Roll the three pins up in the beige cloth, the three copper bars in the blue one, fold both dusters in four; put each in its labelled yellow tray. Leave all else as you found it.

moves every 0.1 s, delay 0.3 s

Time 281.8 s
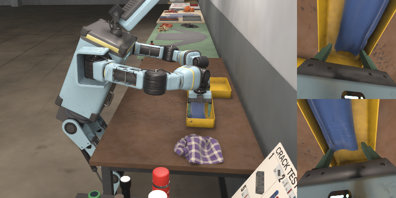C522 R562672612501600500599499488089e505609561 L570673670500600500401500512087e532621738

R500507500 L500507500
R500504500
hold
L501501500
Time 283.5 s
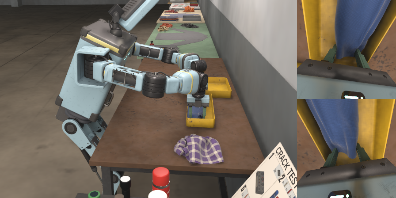C522 R560677612500600500599500488056e504612560 L567678671500600500401500512055e531624740

hold
R501501500500501500490 L501501500500500500490
R501501501500501500490e501497501 L501501499500500500490
R501502501500500500490 L501501499500500500490
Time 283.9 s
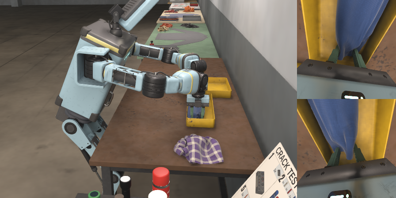C522 R560677612500600500599500488040e504612560 L567679671500600500401500512040e531624739

R501502501500500500490 L501501498500500499490
R501501501500500500490 L501501498500500499490
R501501501500500500490 L501501498500500500490
R501502500499500499494 L501501499500500500493
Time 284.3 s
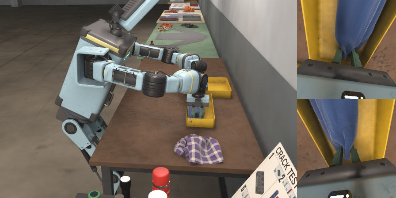C522 R560677613500600500599500488021e505611560 L567678670499600500401499512021e531624739

R501502500499500499494 L501501499500500500493
hold
hold
hold
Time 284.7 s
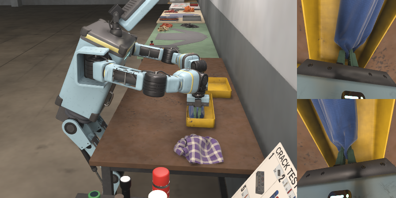C522 R560677614500600500599500488008e505611561 L567678669500600499401500512009e531624738

hold
R501499499 L501499500
R501496499 L502496500
R502492498500500501500 L503492500501500499500
R503489498 L503488499
R505488499 L505487499
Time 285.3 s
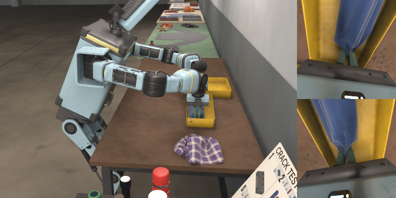C522 R560677614501600500599499488008e505611561 L567678669499600500401500512009e531624738

R506489500 L507488500
R508489499 L508488500
R509490499 L508488499
R509491499 L509489499
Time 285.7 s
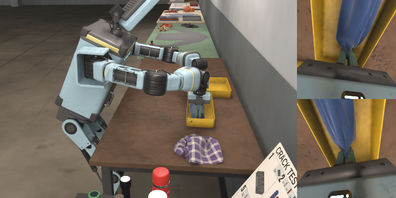C522 R561673613499600500599501488008e505609561 L569675669500600501401500512008e531622737

R509491499 L509490499
R507493499 L508492499
R505495500 L505495500
L502497500
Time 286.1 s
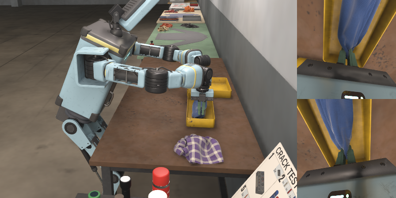C522 R565669613499600500599501488008e507607563 L572670669500600501401500512007e532619735

hold
L500498500
hold
hold
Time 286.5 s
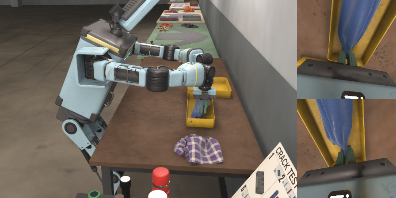C522 R568667613499600500599501488008e508607565 L575668669500600501401500512007e532618733

hold
R500499500
hold
hold
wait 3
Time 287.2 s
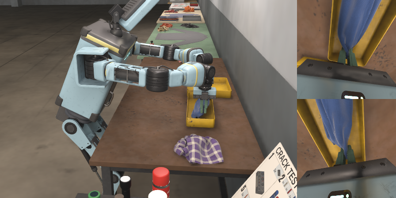C522 R568667612499600500599501488008e508607565 L575668669500600501401500512007e532618733

hold
hold
hold
hold
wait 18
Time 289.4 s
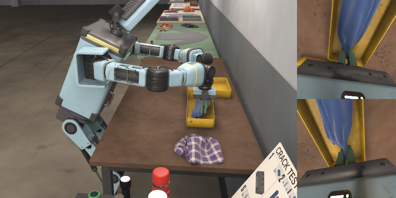C522 R568667613499600500599501488008e508607565 L575668669500600501401500512007e532618733

hold
hold
hold
hold
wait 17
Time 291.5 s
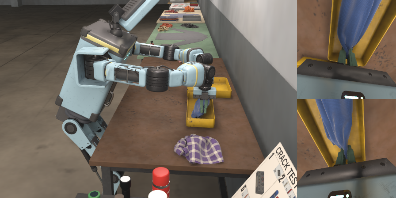C522 R568667613499600500599500488008e508607565 L575668669500600501401500512007e532618733

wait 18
R502499500 L501499500
R505500499 L502499500
R507500499 L504499499
R509500499 L505500499
R510500499500500499500 L505501499499500500500
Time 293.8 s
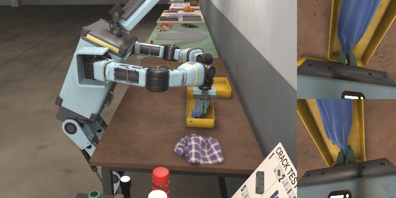C522 R568667613500600500599500488008e508607565 L575668669500600501401500512007e532618733

R509502499 L505502500
R505505499 L503505501
R501508499 L501508501e500501501
R498509499 L499509501e500502502
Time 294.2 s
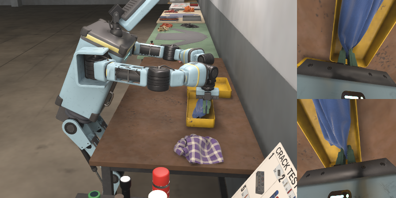C522 R572667612500600500599500488008e509607568 L577669668500600500401500512007e532618732

R496509500 L499508501e500503502
R495509500 L498508501
R494509500 L498508501
R494508500 L498508501
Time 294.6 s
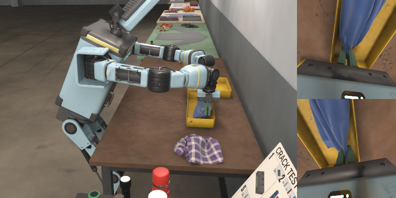C522 R573671612500600500599500488008e509609568 L578672668500600500401500512007e532619732

R494508500 L498508501
R495506500 L499507501
R496505500 L499505500
hold
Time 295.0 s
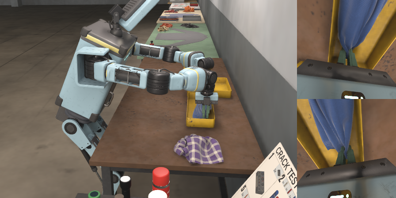C522 R570674612500600500599500488008e508611567 L577675669500600500401500512007e532621733

hold
hold
hold
L500499500
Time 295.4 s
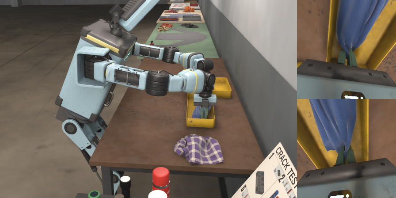C522 R569676612500600500599500488008e508612566 L577677669500600500401500512007e532622733

hold
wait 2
L500499500
hold
hold
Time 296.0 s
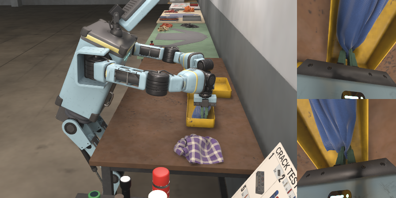C522 R569676612500600500599500488008e508612565 L577677669500600500401500512007e532621733

hold
R500501500500500500513 L500501500500500500513
hold
hold
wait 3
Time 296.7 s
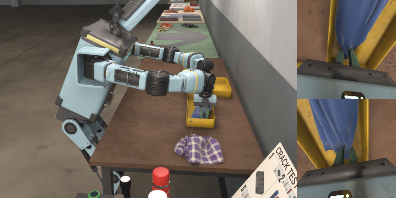C522 R569677612500600500599500488021e508612565 L577677669500600500401500512020e532621733

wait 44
R500500500500500500516 L500500500500500500516
hold
hold
hold
hold
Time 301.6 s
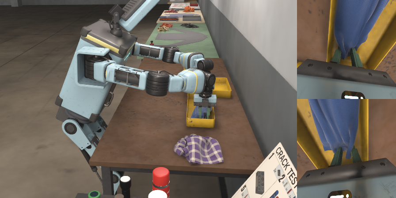C522 R569677612500600500599500488034e508612566 L577677669500600500401500512035e532621733

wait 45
R500500500500500500514 L500500500500500500514
hold
hold
hold
hold
hold
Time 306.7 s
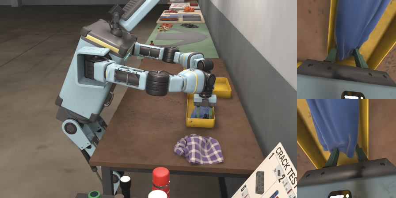C522 R569677612500600500599500488050e508612566 L577677669500600500401500512050e532621733

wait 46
R500495500 L500498500
R500490500 L500495500
R500485500 L499489500
R500483501 L499484499
R499480503 L498482497
R498481506 L496483494
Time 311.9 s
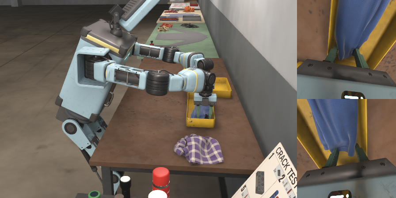C522 R569674612500600500599500488050e508611565 L577676669500600500401500512050e532621733

R496484509 L494485490
R495486512 L493486488
R495487513 L491488486
R495489513 L491489486
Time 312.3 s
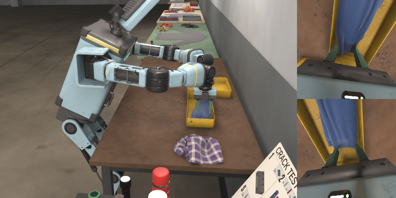C522 R568667613500600500599500488050e508607565 L576669668500600500401500512050e532618733

R495491511 L492492489
R497494509 L495494492
R499497505
L500499498
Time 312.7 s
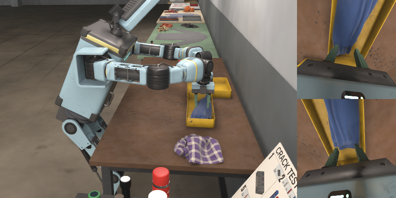C522 R566661618500600500599500488050e509604567 L572663662500600500401500512050e533616729

L500500500
hold
R500500499500500500509 L500500500500500500506
R499502499 L501502499
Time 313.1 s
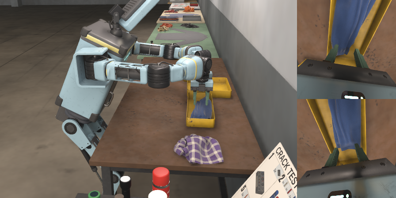C522 R565659621500600500599500488050e509604568 L571662660500600500401500512050e533615728

R499505500500500500519 L501504498500500500519
R499506500 L501505498
R499506500 L501505499
R499506499 L501505499
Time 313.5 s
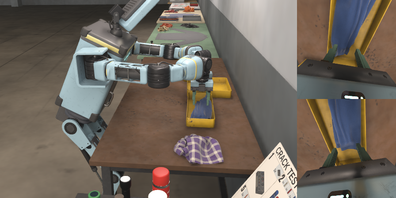C522 R565659620500600500599500488059e509604567 L571662660500600500401500512056e533615727

R499506499 L501505499
R499505499500500501517 L501505498501500500511
R499505500 L501505498
R499506500500500500500 L500505499
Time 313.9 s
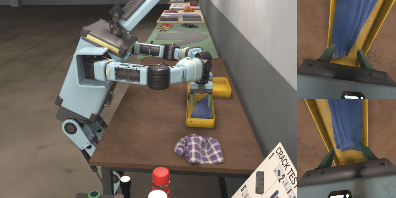C522 R565662620500600500599500488078e509605567 L571664659500600500401500512069e533616726

R499506500 L500505499
R499506500 L501505499
R499506500 L501505499
R499506500 L501505499
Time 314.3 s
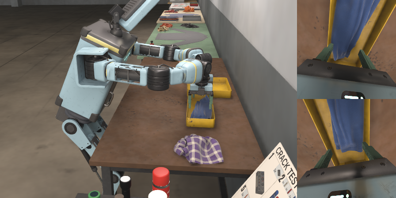C522 R564665620500600500599500488095e509606567 L572666658500600501401500512080e532617725

R500505500 L500505499
R500505500 L500506500
R500506500 L500506500
R500506500 L500506500
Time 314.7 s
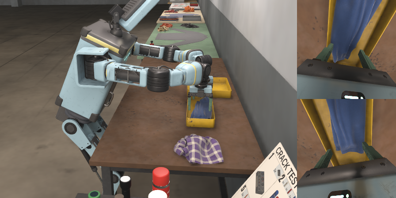C522 R564667620500600500599500488095e509607567 L572668658500600501401500512080e532618724

R500506500 L500506500
R500506500 L500506500
R500506500 L500505500
R500505500 L500505500
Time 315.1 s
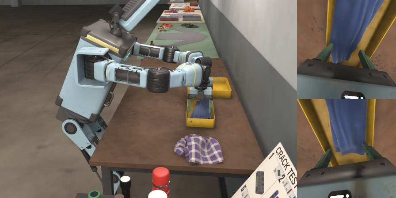C522 R564670620500600500599500488095e509609567 L572671658500600501401500512080e532619724

R500505500 L500506500
R500506500 L500506500
R500506500 L500506500e500499500
R500506500 L500506500
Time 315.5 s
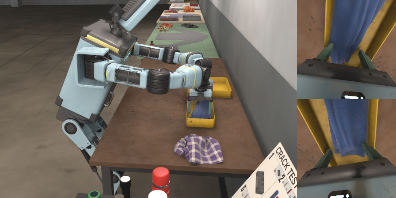C522 R564672620500600500599500488095e509610567 L572673658500600501401500512080e532621724

R500506500 L501505500
R500506500 L500506500
R500505500 L500507500
R500500500 L501500500500500500500
